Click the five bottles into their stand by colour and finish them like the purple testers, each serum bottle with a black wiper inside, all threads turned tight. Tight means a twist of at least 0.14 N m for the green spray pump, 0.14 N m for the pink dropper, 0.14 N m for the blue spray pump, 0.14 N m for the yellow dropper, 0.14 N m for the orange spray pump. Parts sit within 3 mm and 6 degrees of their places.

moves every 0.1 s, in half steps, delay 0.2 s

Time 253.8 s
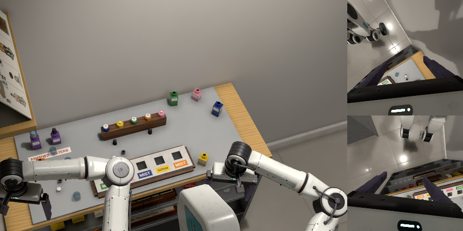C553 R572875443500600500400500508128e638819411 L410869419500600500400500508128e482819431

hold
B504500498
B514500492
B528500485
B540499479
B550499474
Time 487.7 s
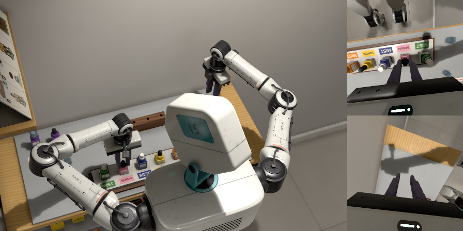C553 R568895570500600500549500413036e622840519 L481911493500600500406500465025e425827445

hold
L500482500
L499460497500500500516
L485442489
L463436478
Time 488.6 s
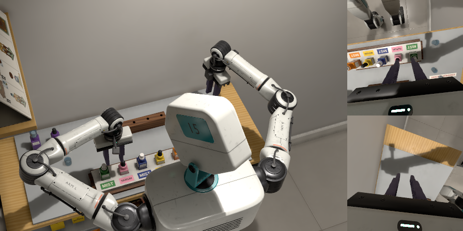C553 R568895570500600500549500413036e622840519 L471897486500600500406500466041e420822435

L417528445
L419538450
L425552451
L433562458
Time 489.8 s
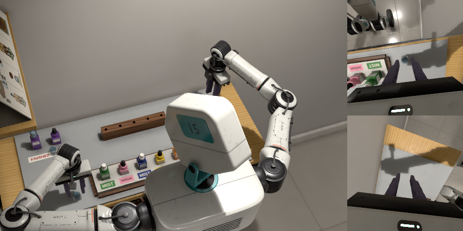C553 R568895570500600500549500413036e622840519 L438918465500600500406500466041e411836397

hold
L502518501
L502534501e501498509
L500538500
L499530502500500500475
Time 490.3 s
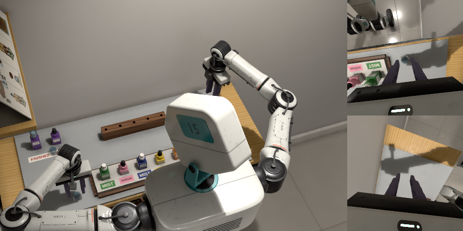C553 R568895570500600500549500413036e622840519 L439920465500600500406500466041e411836397

L500522500
L498512499
L500504500
L500504500
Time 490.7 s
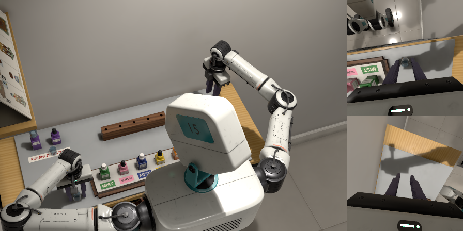C553 R568895570500600500549500413036e622840519 L439927465500600500406500466030e411837399

hold
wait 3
L500486500
L503466503
L513442511
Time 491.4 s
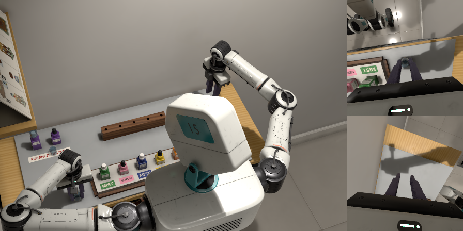C553 R568895570500600500549500413036e622840519 L439927465500600500406500466026e411837399

L525426520
L536422532500500500500
L546426540
L553432544
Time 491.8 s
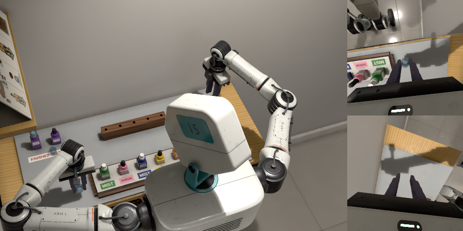C553 R568895570500600500549500413036e622840519 L442913468500600500406500465026e411834400

L557440547e511464571
L558450548e517460572
L558462548
L547482538
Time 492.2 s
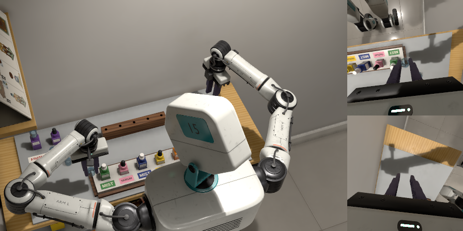C553 R568895570500600500549500413036e622840519 L454899478500600500406499465026e412827414

L530502526
L515510513
L505510504
L502506501
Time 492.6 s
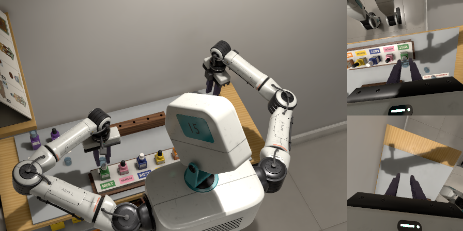C553 R568895570500600500549500413036e622840519 L463896486500600500406500465026e416823427

L500504500
hold
hold
hold
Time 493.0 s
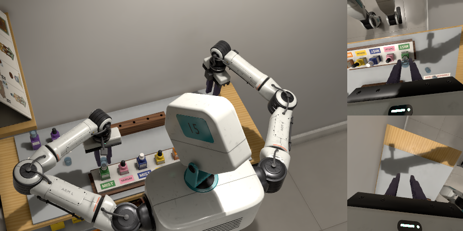C553 R568895570500600500549500413036e622840519 L463897486500600500406500465026e417823428

L498510499
L498520499
L500524500
L502524501
L502522501
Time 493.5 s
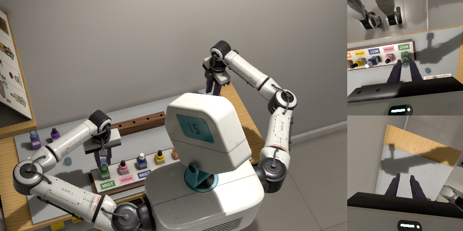C553 R568895570500600500549500413036e622840519 L463899486500600500406500465026e416824428

L500522500
L500522500
L500520500
L500524500
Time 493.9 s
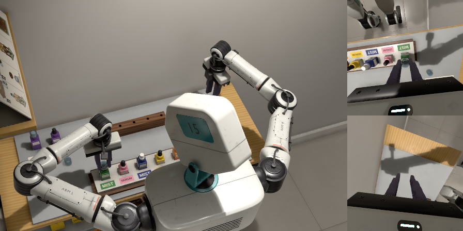C553 R568895570500600500549500413036e622840519 L463905486500600500406500465026e416827428

L500530500
hold
hold
L500518500
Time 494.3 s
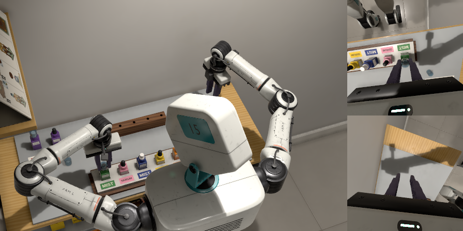C553 R568895569500600500549500413036e622840519 L463905486499600500406500465026e416827429

L500508500
L500502500
L500498500e501492498
L500496500
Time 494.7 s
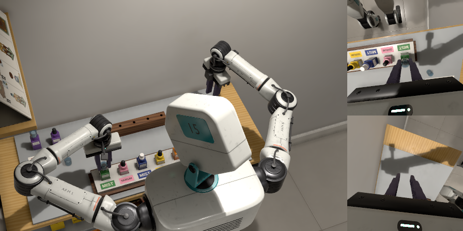C553 R568895570500600500549500413036e622840519 L463905486500600500406500465026e416827429

hold
hold
L500498500500500500511
L500500500
hold
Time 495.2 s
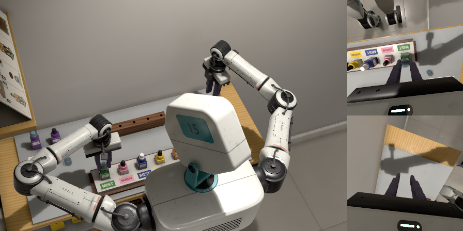C553 R568895570500600500549500413036e622840519 L463905486500600500406500465026e416826428

hold
hold
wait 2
L500482500
L500464500
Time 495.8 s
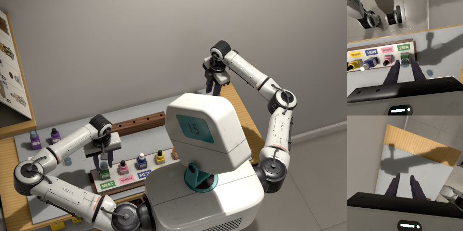C553 R568895570500600500549500413036e622840519 L463905486500600500406500465037e416826428

L495456503
L483460507500500500504
L459480518
L437506528
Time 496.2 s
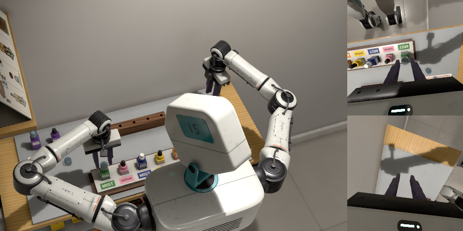C553 R568895570500600500549500413036e622840519 L463899486500600500406500465037e416824428

L424528535
L419538538
L419546538e499514504
L422552534
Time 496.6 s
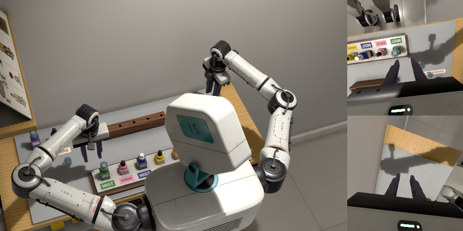C553 R568895570500600500549500413036e622840519 L450899492500600500406500465041e416826426

L427554534
L434556530
L451548522
L471536514
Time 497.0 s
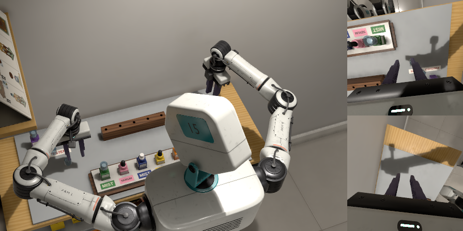C553 R568895570500600500549500413036e622840519 L433910500501600500406501465041e416830428

L487522508
L495512503
L498506499
L500504500
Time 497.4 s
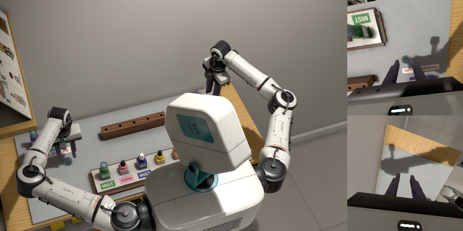C553 R568895570500600500549500413036e622840519 L426918503500600500406500466041e416834430

hold
hold
hold
L500516500
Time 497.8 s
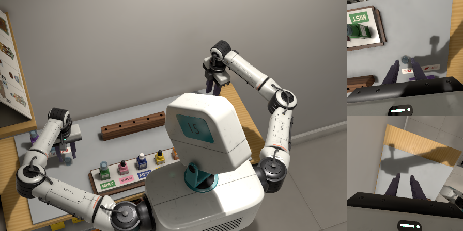C553 R568895570500600500549500413036e622840519 L425919503500600500406500465041e416834431

L500532500
L500538500
L499532502500500500475
L500522500
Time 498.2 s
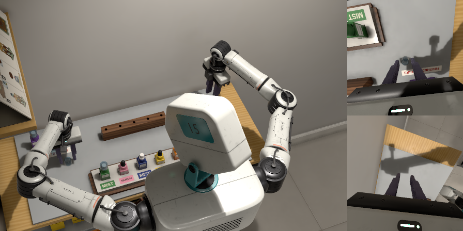C553 R568895570500600500549500413036e622840519 L425923503500600500406500465041e417835431

L500512500
hold
hold
hold
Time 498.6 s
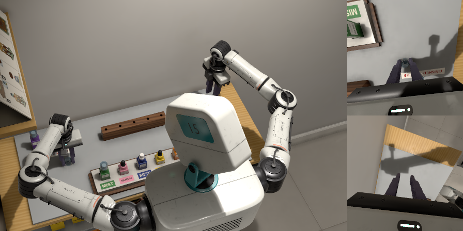C553 R568895570500600500549500413036e622840519 L425928503500600500406500465027e417838432

hold
L504480499
L513460500
L540444498
L569438494e503464503
L586442493
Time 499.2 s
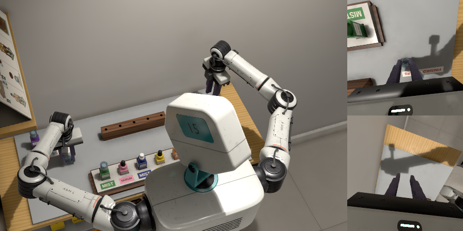C553 R568895570500600500549500413036e622840519 L427923503500600500406500466026e417836431

L592448493
L596454494
L598458495
L600462494
